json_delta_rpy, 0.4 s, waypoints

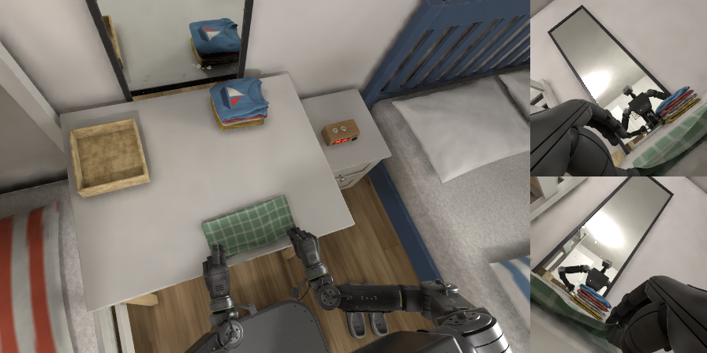R 415 -82 823, 83 10 -55, 56 -5 83, 0, tips 13 35 102, 19 44 104, 5 42 103, -9 36 47, -18 35 43. L 423 138 836, 82 -14 -55, -55 5 -83, 35, tips 12 -16 105, 20 -63 106, 5 -63 105, -8 -34 55, -18 -33 50. Base. Camera 284 198 1748, 32 -27 -91, -35 -93 15

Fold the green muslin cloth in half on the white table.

{"right": {"position": {"x": 0.9, "y": 0.0, "z": 4.2}, "grip": 0.18, "thumb": {"thumb_x": 0.0, "thumb_y": -13.0, "thumb_z": 1.5}, "index": {"index_x": 1.1, "index_y": 13.6, "index_z": 1.0}, "middle": {"middle_x": 0.0, "middle_y": 16.1, "middle_z": 2.0}, "ring": {"ring_x": 0.0, "ring_y": -1.5, "ring_z": 5.1}, "little": {"little_x": 1.0, "little_y": -1.0, "little_z": 4.0}}, "left": {"position": {"x": -6.1, "y": 4.1, "z": 0.1}, "thumb": {"thumb_x": 0.5, "thumb_y": 0.6, "thumb_z": 0.2}, "index": {"index_x": -0.1, "index_y": -0.7, "index_z": -0.4}, "middle": {"middle_x": 0.4, "middle_y": -0.4, "middle_z": 0.1}, "little": {"little_x": 0.2, "little_y": 0.0, "little_z": 0.1}}, "base": {"forward": 0.1, "left": 0.0, "turn_left": 0.0}}
